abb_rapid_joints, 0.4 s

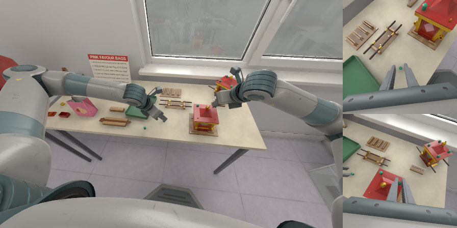R joints 70 43 -64 134 -124 95 63, 573 -152 150, 53 16 -83, 30 -95 0, 13. L joints 86 47 -101 133 -123 64 52, 527 123 49, 34 -30 -89, -66 -75 0, 30. Torso joints 596. Base. Camera 131 12 566, 63 10 -77, 15 -99 0
T_ROB_R: MoveAbsJ [70.1,43.3,-64.0,134.4,-123.8,95.1,63.5], vmax, fine, tool0;
T_ROB_R: g_MoveTo 13.0;
T_ROB_L: MoveAbsJ [86.4,47.0,-100.9,132.8,-122.7,63.7,51.8], vmax, fine, tool0;
T_ROB_L: g_MoveTo 29.8;
Set_torso [595.6];
Set_base [0.0,0.0,0.0];

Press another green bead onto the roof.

T_ROB_R: MoveAbsJ [69.0,42.4,-64.8,131.6,-125.6,93.5,61.7], vmax, fine, tool0;
T_ROB_R: g_MoveTo 0.0;
Set_base [0.0,0.1,0.0];
